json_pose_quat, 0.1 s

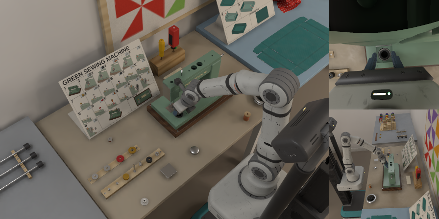R 495 53 870, 36 -1 -93, -1 -100 0, 42. Base. Camera -146 721 2079, 45 -41 -79, -67 -75 0
{"arm": {"position": [0.495, 0.053, 0.870], "rotation": [0.003, 0.983, -0.006, 0.185], "gripper": 0.042}, "base": [0.000, 0.000, 0.000]}

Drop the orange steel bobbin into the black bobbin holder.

{"arm": {"position": [0.488, 0.077, 0.876], "rotation": [0.003, 0.983, -0.005, 0.184]}}
